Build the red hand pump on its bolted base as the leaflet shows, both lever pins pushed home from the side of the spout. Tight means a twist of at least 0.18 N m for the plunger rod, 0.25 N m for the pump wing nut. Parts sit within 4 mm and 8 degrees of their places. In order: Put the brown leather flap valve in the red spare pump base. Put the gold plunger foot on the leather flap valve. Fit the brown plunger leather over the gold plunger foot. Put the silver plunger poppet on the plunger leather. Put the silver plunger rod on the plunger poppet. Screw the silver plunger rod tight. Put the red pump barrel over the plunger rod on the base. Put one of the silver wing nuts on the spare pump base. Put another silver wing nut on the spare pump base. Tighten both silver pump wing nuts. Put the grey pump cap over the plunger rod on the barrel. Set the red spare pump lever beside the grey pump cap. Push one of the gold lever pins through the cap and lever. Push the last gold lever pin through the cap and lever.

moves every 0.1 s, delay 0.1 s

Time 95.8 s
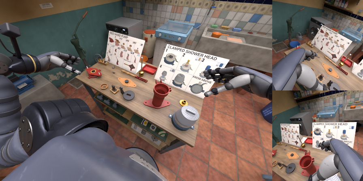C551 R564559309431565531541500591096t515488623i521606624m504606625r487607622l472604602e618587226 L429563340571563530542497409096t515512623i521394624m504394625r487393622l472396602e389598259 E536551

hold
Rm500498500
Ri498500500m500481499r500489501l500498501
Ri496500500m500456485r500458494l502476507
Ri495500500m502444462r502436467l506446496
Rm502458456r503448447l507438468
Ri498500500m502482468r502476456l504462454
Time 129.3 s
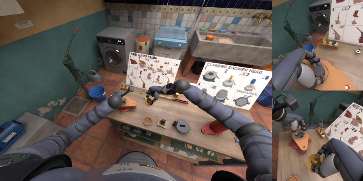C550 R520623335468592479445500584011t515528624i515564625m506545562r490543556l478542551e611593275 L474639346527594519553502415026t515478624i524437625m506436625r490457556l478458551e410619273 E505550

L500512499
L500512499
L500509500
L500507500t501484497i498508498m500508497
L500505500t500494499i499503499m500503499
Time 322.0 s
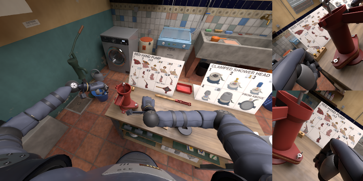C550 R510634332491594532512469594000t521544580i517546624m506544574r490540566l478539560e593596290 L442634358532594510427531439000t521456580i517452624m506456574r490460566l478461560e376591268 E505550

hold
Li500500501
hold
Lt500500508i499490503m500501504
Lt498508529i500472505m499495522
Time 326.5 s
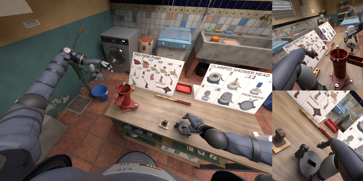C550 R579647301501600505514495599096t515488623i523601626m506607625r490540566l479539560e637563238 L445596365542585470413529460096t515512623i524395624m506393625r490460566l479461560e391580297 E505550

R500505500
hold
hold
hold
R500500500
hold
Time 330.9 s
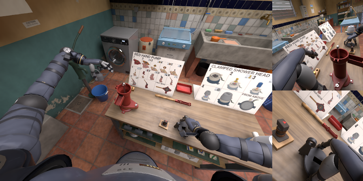C550 R578656301501600505514495599096t515490624i523598627m506603625r490540566l479539560e636568240 L445596365542585470413529460096t515512623i524395624m506393625r490460566l479461560e391580297 E505550

Rt500501500m500495500
Rm500495500
Rt500498500m500495500
Rt500505501i500501499m500499500
Rt500510502i500499500m500497500r500500498l500501498
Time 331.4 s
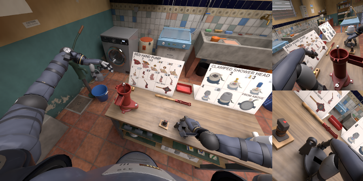C550 R578656301501600505514495599094t515490624i523601626m506597625r490540566l479539560e635568240 L445596365542585470413529460096t515512623i524395624m506393625r490460566l479461560e391580297 E505550

Rt500515503i500498501m500496501r500500497l501500497
Rt500514503m500495500l501501497
Rm500494500r500500497l501501497
Rt500509502i500497501m500492500r500500497
Rl500500498
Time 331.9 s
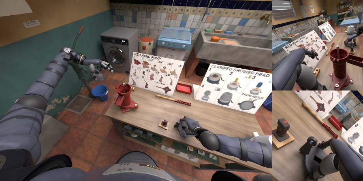C550 R578656301501600504514496599091t516495624i523601626m506600625r490540562l479540556e636568241 L445596365542585470413529460096t515512623i524395624m506393625r490460566l479461560e391580297 E505550

Rr500500497l500500498
hold
Rt499508501r500501497l500501498
hold
hold
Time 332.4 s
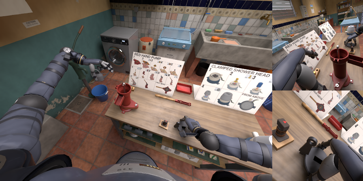C550 R578656301501600505514495599089t516495625i523600626m506598625r490541558l478541553e636568240 L445596365542585470413529460096t515512623i524395624m506393625r490460566l479461560e391580297 E505550

Rt499507501m500494500r500501499l500500499
R500499500t500503500i500499500m500497500
Rt500499500i500501500m500501500r500500501l500500501
Rt500498500i500502499m500502500r500499501l500500501
Rt500498500m500503500
Rt499503501i500503499m500499500r500499508l501498507
Rt499508501i500501500m500496500r500500506l501498506
R500501499t500513502i500499500m500493500r500501502l501500502
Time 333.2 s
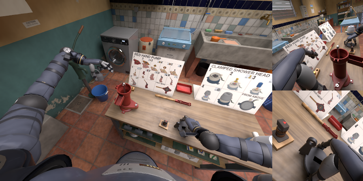C550 R578656302501600505514495599092t515493625i523600626m506600625r490540562l478539556e636568240 L445596365542585470413529460096t515512623i524395624m506393625r490460566l479461560e391580297 E505550

Ri500497501r500500497l501501497
Rt500509501i500496501r500500497l501501497
Rm500493500r500500497l500500498
Rr500500497l500500498
Rt499508501l500500498
Rr500501497l500501498
hold
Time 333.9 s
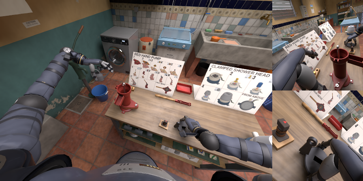C550 R578656301501600505514495599088t516496625i524599626m506599625r490540559l479540553e636568240 L445596365542585470413529460096t515512623i524395624m506393625r490460566l479461560e391580297 E505550

hold
Rr499501499l500501498
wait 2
Rr500501499
hold
Rt500511502m500493501
Rt500523502i499491502m500487500r500500501l501500501
Rt501538499i499483503m500480499
R500500500t501540499i499482503m500478499l500500501
R500499500t501540498i499481503r500500499
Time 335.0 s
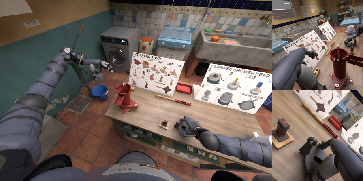C550 R578656301501600505514495599086t516498625i524599626m506598625r490543557l479542552e636568241 L445596365542585470413529460096t515512623i524395624m506393625r490460566l479461560e391580297 E505550

Rm500477499l500500499
R500498500
R500497500r500501499
R500496500
hold
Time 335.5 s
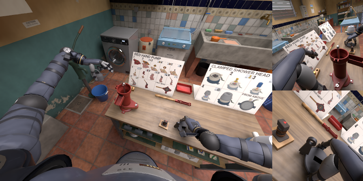C550 R578656301501600505514495599085t516498625i524599627m506598626r490543556l478542551e635568240 L445596365542585470413529460096t515512623i524395624m506393625r490460566l479461560e391580297 E505550

hold
hold
hold
R500499500
R500501500t500530500i498488502m501483499
R500502500t500524501i498491502m501486500
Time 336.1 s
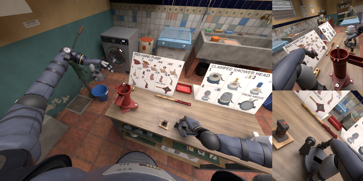C550 R578656301501600505514495599085t516498625i524599627m506598626r490543556l478542551e636568240 L445596365542585470413529460096t515512623i524395624m506393625r490460566l479461560e391580297 E505550

R499502500t500516501i499494501m501491500
Rt500506501i500498501m500497500
R499500500t501500500i501500500m500501500
Rt500499501i501501500m500502500
R500500499t501499500m500503500
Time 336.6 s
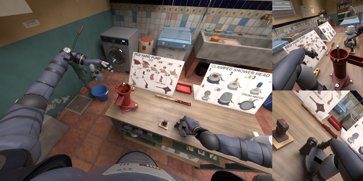C550 R578656302501600505515495599090t515494625i524600626m506600626r490543556l478542551e635568240 L445596365542585470413529460096t515512623i524395624m506393625r490460566l479461560e391580297 E505550

R500500499t500498500m500504500
Rt500499500i500504499m500496500r500497510l501497509
Rm500496500
R500501500
Rt500502501i499500500m501500500
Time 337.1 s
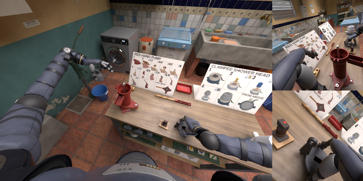C550 R578656301501600505514495599094t516492624i524603625m506600626r490540564l479539558e636568240 L445596365542585470413529460096t515512623i524395624m506393625r490460566l479461560e391580297 E505550

Rt500507502i499497501m500498500r500500499l500501499
Rt500510502i499496501m500496500r500500497l501500497
hold
Ri500497501m500494500r500500497l501500497
Rt499507501i500497501m500493500r500500497
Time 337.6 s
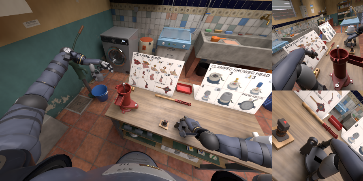C550 R578656301501600505514495599089t516496625i523601626m506600625r490540562l479539556e635568240 L445596365542585470413529460096t515512623i524395624m506393625r490460566l479461560e391580297 E505550

Ri500496501l500500498
Rr500500497l500500498
hold
Rr500501497l500501498
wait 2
Ri500498500r499501499l500501499
hold
Rr500501499
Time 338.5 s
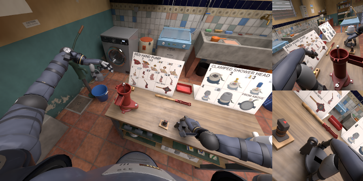C550 R578656301501600505514495599088t516496625i523599626m506599625r490541557l479540552e635568240 L445596365542585470413529460096t515512623i524395624m506393625r490460566l479461560e391580297 E505550

Rt500503500i500500501m500497500
R500499500t500499500i500501500m500501500r501499500l500499501
Rt500498500i500502500m500502500
Rt500497499i500503499m500503500
R500499500t500497499m500504500
Rt499498499m500498500r499500505l501499504
Rt499499500i500503499m500495500r499500509l501499507
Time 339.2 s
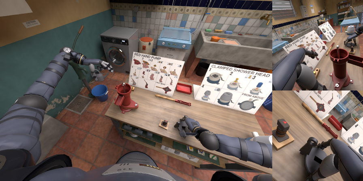C550 R578656302501600505514495599095t516492624i524601626m506603625r491541557l478540553e636568241 L445596365542585470413529460096t515512623i524395624m506393625r490460566l479461560e391580297 E505550

R500501499
Rm500495500
R500501499t500505501i500501499m500498500r500500501
Rt500509502i500498501m500496501r500500498l500501498
Rt500512502i500497501m500495501r500500497l501500497
Rt500509502m500494501r500500497
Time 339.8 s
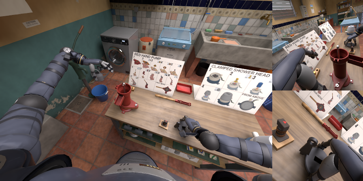C550 R578656301501600505514495599091t515494625i523601626m506599625r490541565l479539559e636568240 L445596365542585470413529460096t515512623i524395624m506393625r490460566l479461560e391580297 E505550

Ri500497501m500493500r500500497l501500497
Rr500500497
Rl500500498
Rr500500497l500500498
hold
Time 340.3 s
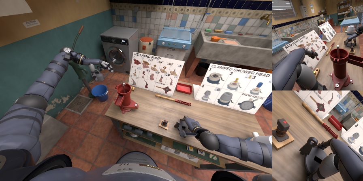C550 R578656301501600505514495599090t515495625i523600626m506599625r490540559l479539554e636568240 L445596365542585470413529460096t515512623i524395624m506393625r490460566l479461560e391580297 E505550

Rr500501497l500501498
hold
hold
Rr500501498l500501499
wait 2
R500500500t500504501i500499500m500497500
R500499500t499500500i500501500m500499500r500500501
Rt500499500m500502500
Rt500498499i500502499m500503500
Rt500498499m500504500l500499501
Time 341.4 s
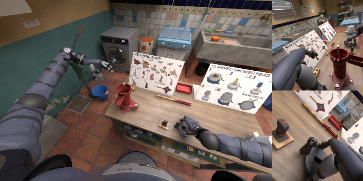C550 R578656301501600504514496599093t515493625i524601626m506601625r490542557l478541552e636568240 L445596365542585470413529460096t515512623i524395624m506393625r490460566l479461560e391580297 E505550

Ri500503499m500495500r500498509l501498508
Rt500499500m500495500
R500501499
Rt500505501i500502499m500499500
Rt500510502i500499501m500497501r500501499l500500499
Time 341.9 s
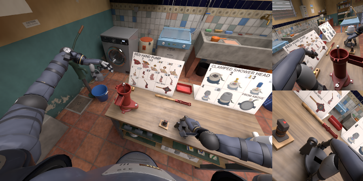C550 R578656301501600505514495599092t515494625i523601626m506600625r490540566l479539559e636568240 L445596365542585470413529460096t515512623i524395624m506393625r490460566l479461560e391580297 E505550

Rt500513502i500497501m500494501r500500497l500500497
Ri500497501l501500497
Rt500508501m500493500r500500497
Rr500500497l501501497
Ri500497501
Rr500500497
Rr500500497l500500498
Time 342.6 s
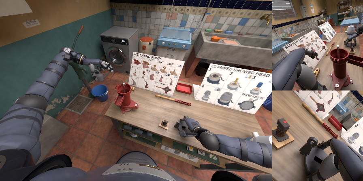C550 R578656301501600505514495599088t515497625i524601626m506599625r491540561l479540554e636568240 L445596365542585470413529460096t515512623i524395624m506393625r490460566l479461560e391580297 E505550

hold
hold
Rr499501498l500501498
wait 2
R500500500t500504500i500499500m500497500r500500501l500500501
R500499500t500499500i500501500m500501500r501499501l500499501
Rt500498500i500502499m500502500
Rt500498500m500503500
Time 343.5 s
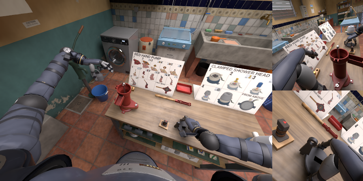C550 R578656301501600505514495599090t515495625i524600626m506600625r491540558l478540552e636568240 L445596365542585470413529460096t515512623i524395624m506393625r490460566l479461560e391580297 E505550

Rt500497500m500504500
Rt500498500i500503499m501499500r500500502l501500502
Rt500505500m501495500r499501508l500499507
R500501499t500505500m500495500
Ri500503499m500495500
R500501500t499501500i501500500m500498500
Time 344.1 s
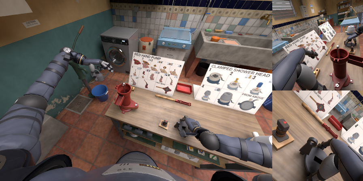C550 R578656301501600505514495599090t516496624i524602626m506600625r490540565l478539559e636568240 L445596365542585470413529460096t515512623i524395624m506393625r490460566l479461560e391580297 E505550

Rt499505502i500497501m500496501r500500498l501501499
Rt500509502i500496501m500495500r500500497l501501497
hold
Rt500509501m500494500r500500497l501500498
Rr500500497l500500498
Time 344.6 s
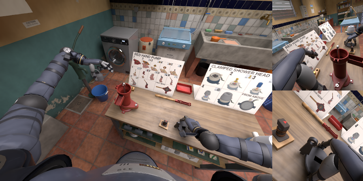C550 R578656301501600505514495599088t515497625i524600626m506600625r490541563l479540557e636568241 L445596365542585470413529460096t515512623i524395624m506393625r490460566l479461560e391580297 E505550

Rm500493501l500500498
Rr500500497l500500498
Rl500501498
hold
Rr500501498l500501498
hold
hold
Rr500501499l500501499
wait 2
Rt500512502i499496501m500492500r499501500
Rt500526501i499489502m500485499l501499501
